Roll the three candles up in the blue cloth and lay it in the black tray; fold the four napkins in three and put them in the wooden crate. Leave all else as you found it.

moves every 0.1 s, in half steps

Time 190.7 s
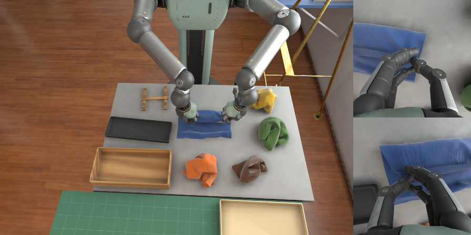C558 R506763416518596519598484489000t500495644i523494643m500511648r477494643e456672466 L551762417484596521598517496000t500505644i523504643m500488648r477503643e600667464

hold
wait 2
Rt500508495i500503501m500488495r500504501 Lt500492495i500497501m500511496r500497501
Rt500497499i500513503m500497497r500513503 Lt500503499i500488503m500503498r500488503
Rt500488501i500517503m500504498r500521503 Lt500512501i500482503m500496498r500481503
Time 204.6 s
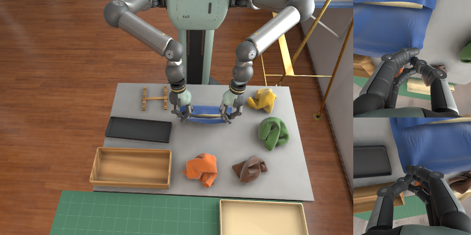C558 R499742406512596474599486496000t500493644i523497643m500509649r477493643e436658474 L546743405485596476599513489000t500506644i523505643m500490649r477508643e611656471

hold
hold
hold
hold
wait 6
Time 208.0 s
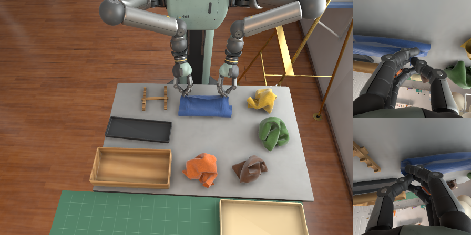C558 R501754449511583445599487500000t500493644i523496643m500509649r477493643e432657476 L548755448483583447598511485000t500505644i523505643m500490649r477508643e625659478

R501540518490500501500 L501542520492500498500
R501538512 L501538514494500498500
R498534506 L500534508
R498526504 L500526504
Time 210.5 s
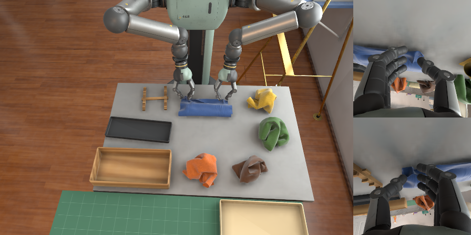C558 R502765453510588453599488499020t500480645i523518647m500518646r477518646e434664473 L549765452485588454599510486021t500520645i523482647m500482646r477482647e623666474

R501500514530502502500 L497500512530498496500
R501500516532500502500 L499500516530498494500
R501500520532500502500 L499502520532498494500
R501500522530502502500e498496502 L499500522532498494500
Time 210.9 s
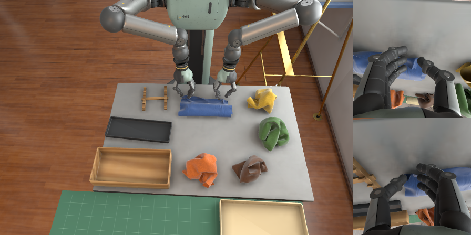C558 R502765457508596474599490496020t500480645i523518647m500518646r477518646e431664474 L549766455489596475599509490021t500520645i523482647m500482646r477482647e622663474

R501496520530500502500t500498500i500502500m500502500r500502500 L503496522530500494500
R501484512522492505500 L513482515522506495500
R500472504514482505500 L522466507516512493500
R500462496510476505500t500497500i500503500m500503500r500503500 L532454500510518493500
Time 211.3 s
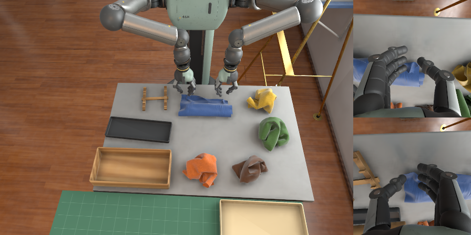C558 R502762459506599491600494500024t500479645i523520647m500520647r477520646e431661474 L551763459493599492599506487021t500520645i523482647m500482646r477482647e623661475

R499454488506472506500t500498500i500502500m500502500r500502500 L540446494506522494500e522466529
R499450484504470506500t500495500i500505500m500505500r500505500 L542444492506522494500
R497452486504470506500t500498500i500502500m500501500r500502500 L540446492506520494500
R497456488504472506500t500496500i500504500m500504500r500504500 L536448494504520494500
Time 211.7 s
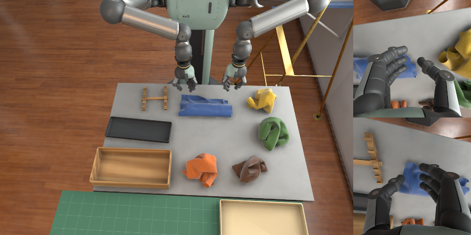C558 R502752456503600497597498522031t500475645i523523647m500523647r477523647e433655476 L560751457496600497596503471021t500520645i523482647m500482646r477482647e628654482

R497460488504476506500t500498500i500501500m500501500r500501500 L532454494504518494500
R498470492504482504500t500496500i500504500m500504500r500504500 L526464496504514496500e503476518
R498478494502486502500 L518474497502510498500e499476514
R498488498m500503500 L508486500
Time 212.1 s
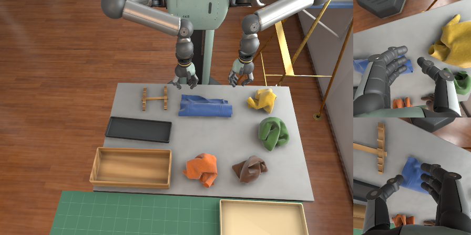C558 R502746454501600499594500535036t500472645i523526647m500526647r477526647e435650478 L566744456499600500592501461021t500520645i523482647m500482646r477482647e630649487

hold
Rt500499500 L498498502500500498500
R498500502500500500500 L498498502
hold
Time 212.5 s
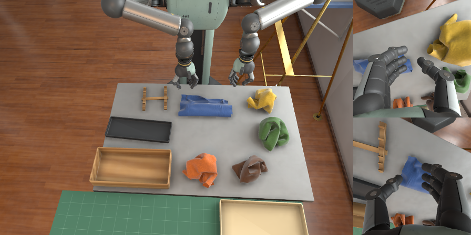C558 R501745454500600500593500537040t500471645i523528647m500528647r477528647e435650478 L567743455500600500592500460021t500520645i523482647m500482646r477482647e630649487

R500498502t500499500i500501500m500501500r500501500
R504500498500494500500 L500498502
R510502493500488500500t500498500i500502500m500501500r500501500 L502498502500502500500
R515506489500482500500t500497500i500502500m500502500r500502500 L504496502500504500500
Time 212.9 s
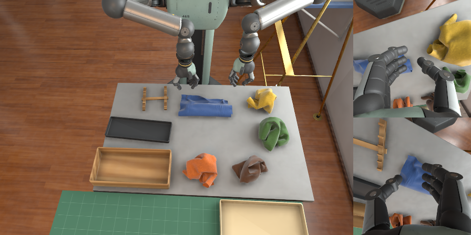C558 R502746453500600500591500541041t500470645i523529647m500529647r477528647e436650477 L567743455500600500592500460021t500520645i523482647m500482646r477482647e630649487

R521506485500476500500t500499500m500501500 L504494502500504500500
R527508482500470500500t500496500i500504500m500504500r500504500 L506494502500506500500
R529508480500468500500t500499500i500501500m500502500r500502500e540498492 L506494502500506500500
R529510480500468500500t500495500i500504500m500505500r500504500e540498494 L506494502500506500500
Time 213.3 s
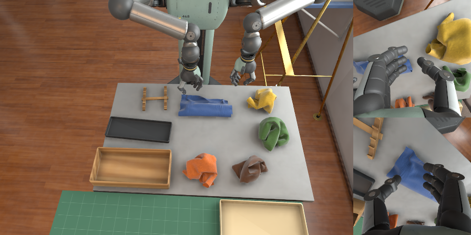C558 R508748449500600500580500559046t500467645i523531647m500531647r477531647e443650475 L568742455500600500590500456021t500520645i523482647m500482646r477482647e631649488

R527508480500468500500t500498500i500501500m500501500r500501500 L506494502500506500500
R529508480500466500500t500495500i500504500m500504500r500504500 L506492502500506500500
R529508478500466500500t500499500i500502500m500501500r500501500 L506492502500506500500
R529510478500468498500t500496500i500505500m500504500r500505500 L506494502500506498500
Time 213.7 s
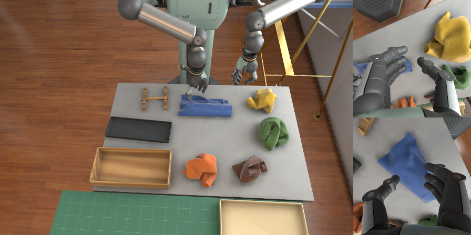C558 R515750444499600501563500578053t500464645i523534647m500534647r477534647e452650474 L570741455499600500588501452021t500520645i523482647m500482646r477482647e633649489

R527510480498468498500t500499500i500502500m500501500r500502500 L506494502500506498500
R527510480498466500500t500495500i500504500m500505500r500505500 L504494502500506500500
R529508480500466500500t500498500i500501500m500502500r500501500 L504494502500506500500
R529508480500468500500t500495500i500504500m500504500r500504500 L506494502500506500500
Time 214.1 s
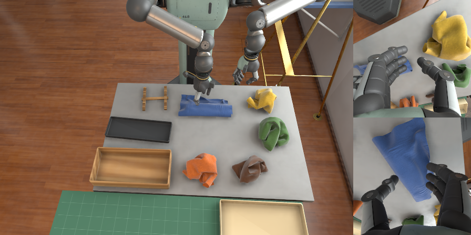C558 R521752439499600500541500591059t500461645i523537647m500538647r477538647e460651473 L571740455500600500585500448021t500520645i523482647m500482646r477482647e633649490

R527510480500468500500t500498500i500501500m500501500r500501500 L506494502500506500500
R523516483500470498500t500495500i500504500m500504500r500504500 L506492500500506500500
R519524485502472498500t500499500i500502500m500502500r500501500 L506492498
R515530489502472498500t500496500i500505500m500505500r500504500 L504492496500504500500
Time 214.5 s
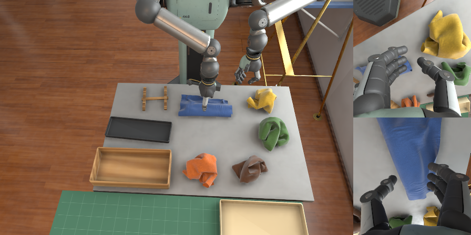C558 R526755435500600501522499597064t500458645i523540647m500540647r477540647e468654472 L573739455500600500583500445021t500520645i523482647m500482646r477482647e635648491

R512534493502476500500t500493500i500507500m500507500r500507500 L504492496500506500500
R506532498502484500500t500494500i500506500m500506500e524516497 L504494498500506498500
R502526500r500504500 L504496498500504498500
R500522502
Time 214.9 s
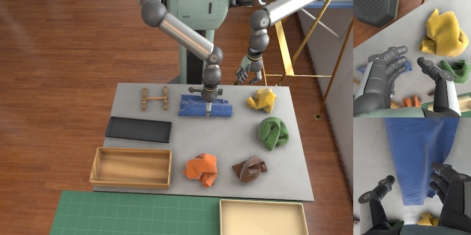C558 R529763434499600503507497600076t500453645i523546647m500546647r477546647e473657471 L574738453500600500581500441021t500520645i523482647m500482646r477482647e634648492

R498522502 L500498498500502500500
R498518502t500499500 L502498498500504500500
R498514502
R498512504 L500498500
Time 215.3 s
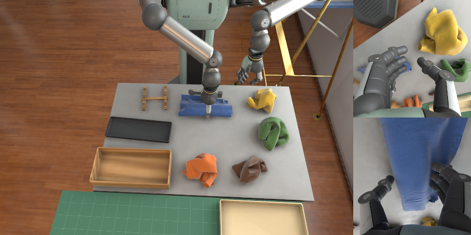C558 R529768434500600503507497600077t500452645i523547647m500547647r477546647e473660470 L575738452500600501580500440021t500520645i523482647m500482646r477482647e635648492

R498510504 L500498500
hold
hold
hold
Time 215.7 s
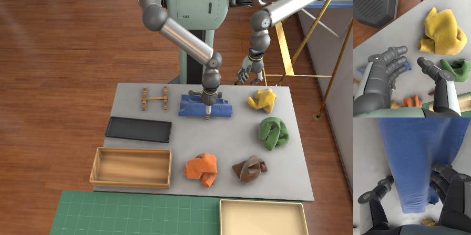C558 R529769434500600503507498600077t500452645i523547647m500547647r477546647e473661470 L575738452500600500580500440021t500520645i523482647m500482646r477482647e635648492

Rt500501500i500498500m500498500r500498500
Rt500505500i500495500m500495500r500495500
Rt500508500i500492500m500492500r500492500
Rt500511500i500489500m500490500r500489500
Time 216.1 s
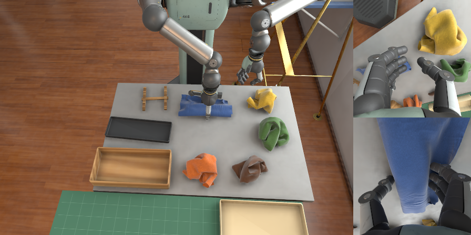C558 R529769434500600502507498600073t500453645i523544647m500544647r477544647e473661470 L575738452500600500580500440021t500520645i523482647m500482646r477482647e635648492

Rt500511500i500488500m500488500r500488500
Rt500511500i500488500m500488500r500488500
Rt500500499i500488500m500488500r500488500
Rt500503499i500499499m500499499r500499499
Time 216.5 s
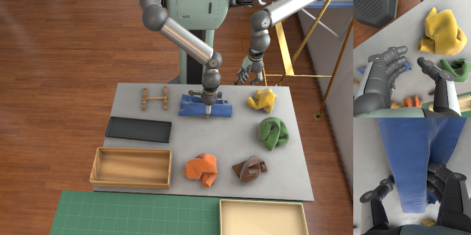C558 R529769434500600503507497600062t500455645i523535647m500535647r477535647e473661470 L575738452500600500580500440021t500520645i523482647m500482646r477482647e635648492

Rt500508499i500498499m500498499r500498499
Rt500513499i500498499m500498499r500498499
hold
hold
hold
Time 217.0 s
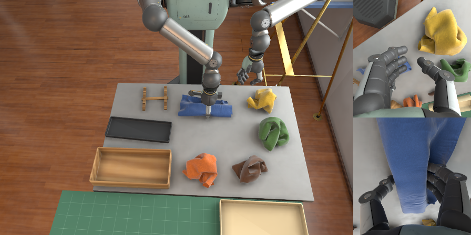C558 R529769434500600503508497600063t500456645i523536647m500536647r477536647e473661470 L575738452500600501580500440021t500520645i523482647m500482646r477482647e635648492

hold
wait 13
R498496502
R498494502
R498490502
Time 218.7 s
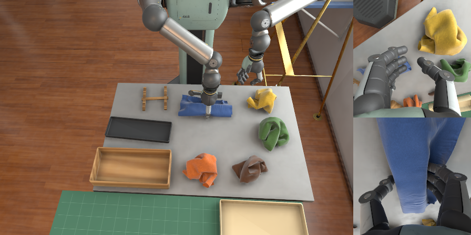C558 R529769434500600503507497600062t500456645i523536647m500536647r477536647e473661470 L575738452500600501580500440021t500520645i523482647m500482646r477482647e635648492

R498488502
R498486502
R498486502
R498484502
